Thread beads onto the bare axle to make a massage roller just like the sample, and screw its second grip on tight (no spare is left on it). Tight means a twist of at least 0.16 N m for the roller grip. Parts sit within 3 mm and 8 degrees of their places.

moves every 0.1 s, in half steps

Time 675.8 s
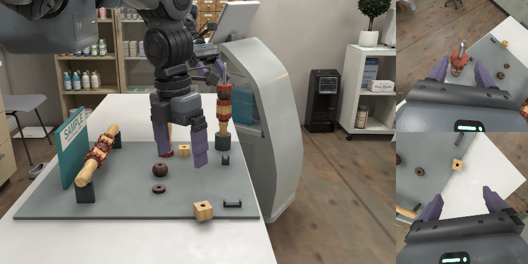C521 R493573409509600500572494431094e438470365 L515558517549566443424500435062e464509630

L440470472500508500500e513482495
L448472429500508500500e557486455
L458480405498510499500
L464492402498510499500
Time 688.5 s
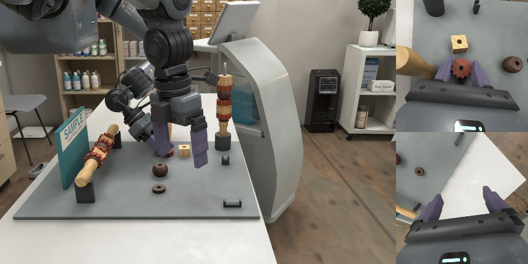C521 R493573409509600500572493431094e438470365 L478610501570569482476500403046e477545581

L500500500500500500490
L500500500500500500490
hold
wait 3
L500482500
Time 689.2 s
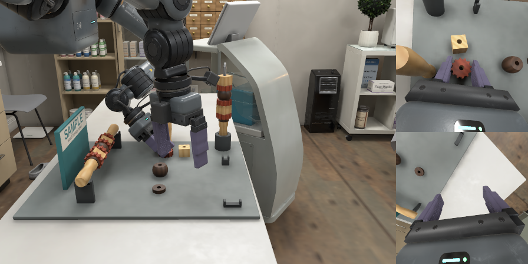C521 R493573409509600500572493431094e438470365 L478610501570569482476500403046e477545582

L503462499
L513438499500506500500
L530418496500516500500
L554416495500526500500
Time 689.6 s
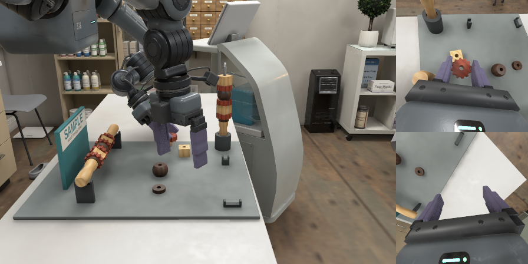C521 R493573409509600500572494431094e438470365 L483595500567570477468500405046e470549592

L568424495500532500500
L572424494501536498500
L566418498500534500500
L557410505499532502500
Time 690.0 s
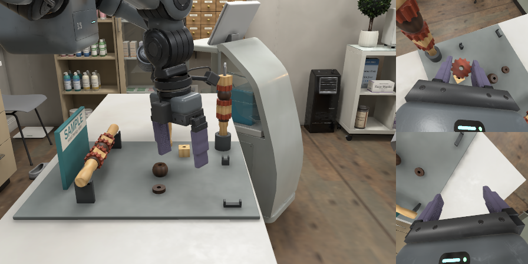C521 R493573409509600500572493431094e438470365 L498578500560570460445500417046e477533602

L546410509499528502500
L538404512500524500500
L530400517500520500500
L522398520500518500500
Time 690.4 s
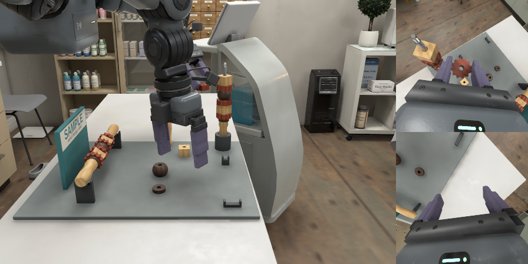C521 R493573409509600500572493431094e438470365 L505556503552570450431500428046e479517610

L518400523498514499500
L534414528498512499500
L552432531500510500500
L563460532
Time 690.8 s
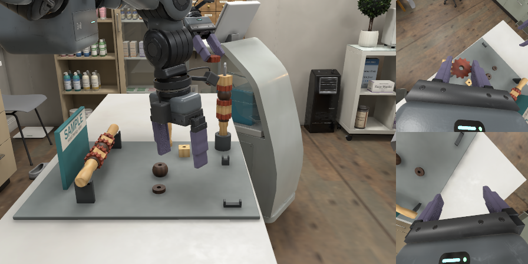C521 R493573409509600500572493431094e438470365 L514538510547570446425500434046e476506618

L561488525
L541508516
L521514507499500497500
L507510503
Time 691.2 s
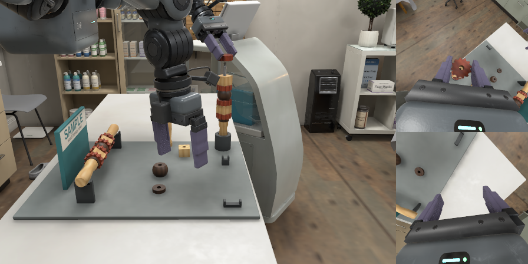C521 R493573409509600500572493431094e438470365 L522540513548569446425500434046e474507621

hold
hold
hold
L500504500
L500508500
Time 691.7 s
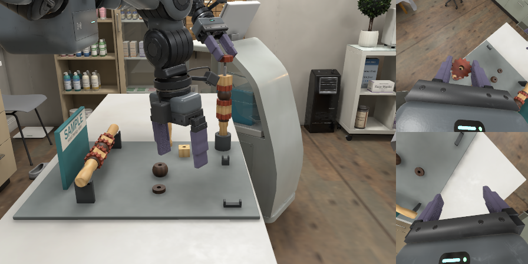C521 R493573409509600500572493431094e438470365 L522540513548569446425500434046e474507621

L502510501
L502510501
L500508500
hold
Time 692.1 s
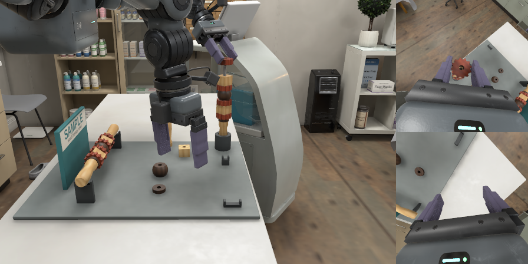C521 R493573409509600500572493431094e438470365 L522542513548569446425500434046e473509621

hold
hold
L500510500
L500520500
L500528500
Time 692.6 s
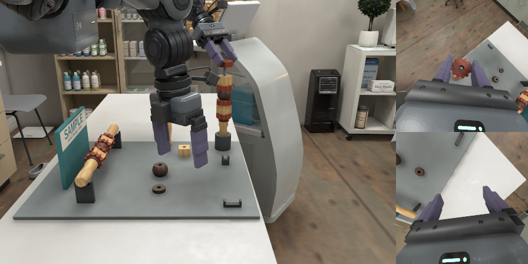C521 R493573409509600500572493431094e438470365 L522544513548569446425500434046e473510621

L500532500502500501500e496510505
L498528499
L500516500500500500516
L500508500
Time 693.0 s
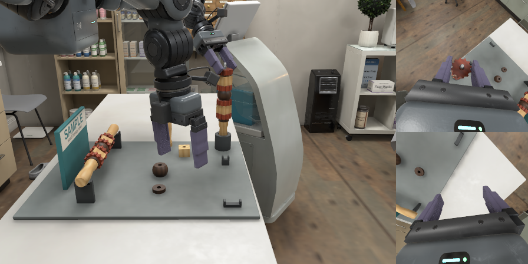C521 R493573409509600500572493431094e438470365 L522550513547569446425500434046e472512622

hold
hold
hold
hold
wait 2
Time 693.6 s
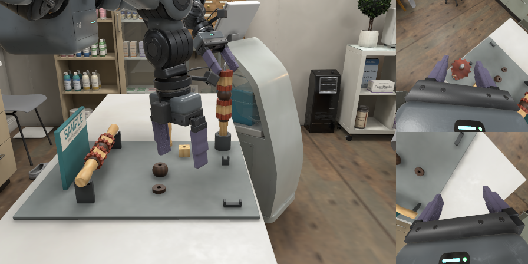C521 R493573409509600500572493431094e438470365 L522550513548569446425500434062e472512622

L491496511
L476494525
L453490534500502500500
L433490530500504500500
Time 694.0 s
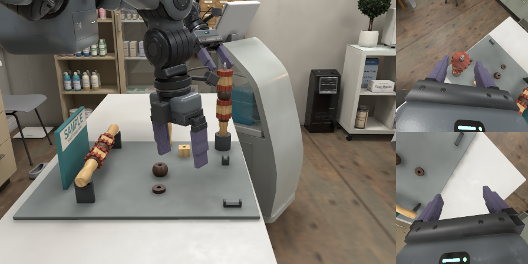C521 R493573409509600500572493431094e438470365 L516549517547569446424500435062e467511627

L422500494499508502500
L421512455497514501500
L427524433498516499500
L435532428498514499500
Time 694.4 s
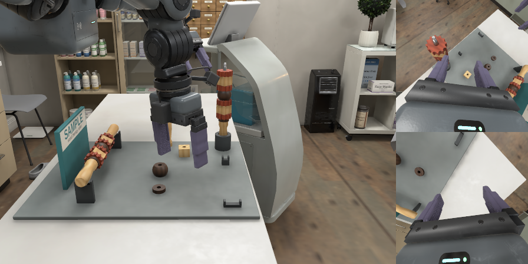C521 R493573409509600500572493431094e438470365 L500551510542569441419500441062e468514625

L444542423498514499500
L454546421498514499490
L461550420498514499500e522552440
L466554422498514499500e511554444
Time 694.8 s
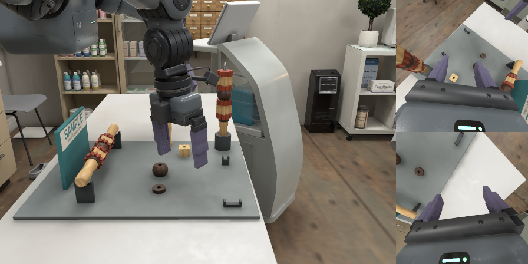C521 R493573409509600500572493431094e438470365 L489561493536568436413500450060e475525612

L471558422498512499500e505560443
L475558422498512499500
L475558422496512498500
L477558422496512498500
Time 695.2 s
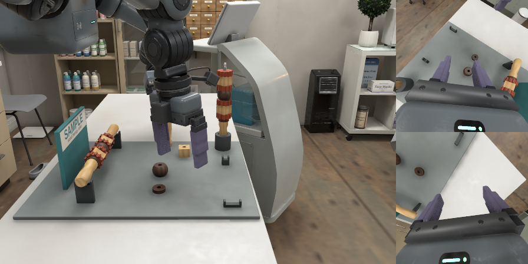C521 R493573409509600500572493431094e438470365 L483574475530566432409499459052e475538599

L475560422498514499500
L475558422498514499500
L479558423496512498500
L481558428496510498500
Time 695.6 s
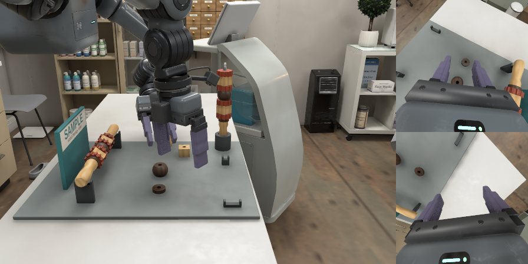C521 R493573409509600500572493431094e438470365 L478587458524565428405500468052e473547585

L486554446498508499500
L494548463
L501538478498502499500
L500524491
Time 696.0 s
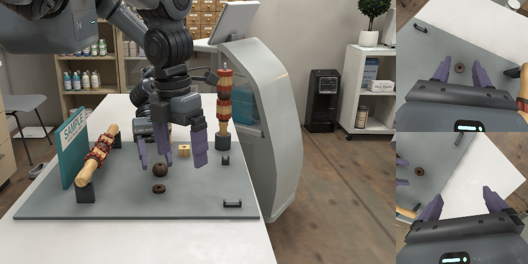C521 R493573409509600500572493431094e438470365 L476598448521565427404500472052e472551577

L501510498
hold
hold
L501512498
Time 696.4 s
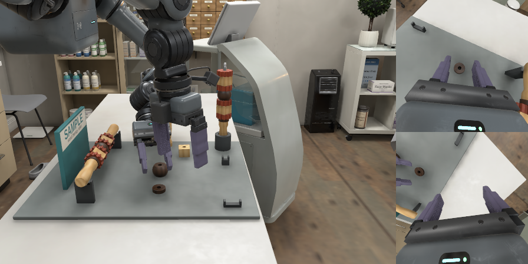C521 R493573409509600500572493431094e438470365 L476599448521564426404500472052e471552577

L502526494
L502536490
L505540489
L502536490
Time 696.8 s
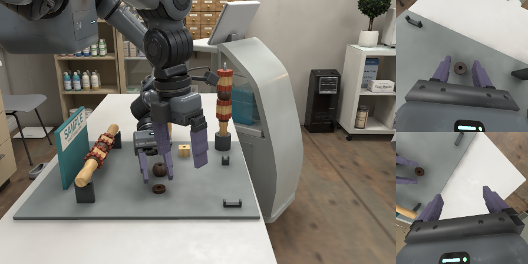C521 R493573409509600500572493431094e438470365 L476607446521564426404500472052e470554575

L501526494500500500460
L502514496500500500460
L503508499500500500460
hold
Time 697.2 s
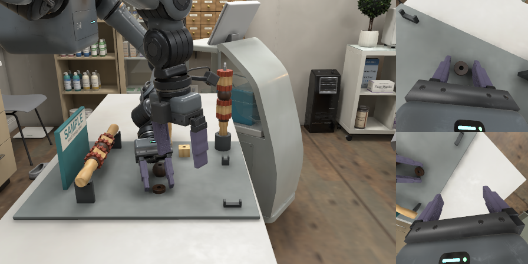C521 R493573409509600500572493431094e438470365 L477611445521564426404500472052e469555573

hold
L498500499500500500460
L500500500500500500468
hold
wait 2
